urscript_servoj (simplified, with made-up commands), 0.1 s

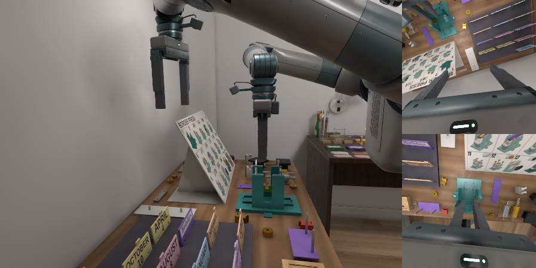R joints 108 12 -98 122 -77 77 -79, 410 32 162, 0 0 -100, 12 -99 0, 25. L joints 118 30 -99 86 -66 97 -124, 632 166 328, 0 0 -100, 0 100 0, 128. Torso joints 662. Camera 281 793 363, 39 -90 -17, -92 -39 -3
right: servoj([1.8931, 0.2010, -1.7044, 2.1290, -1.3386, 1.3491, -1.3780])
right: rq_move(205)
left: servoj([2.0570, 0.5174, -1.7228, 1.4973, -1.1604, 1.6948, -2.1685])
left: rq_move(0)
set_torso([0.662])

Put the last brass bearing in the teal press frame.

right: servoj([1.9006, 0.0522, -1.6941, 1.9426, -1.3002, 1.3574, -1.3048])
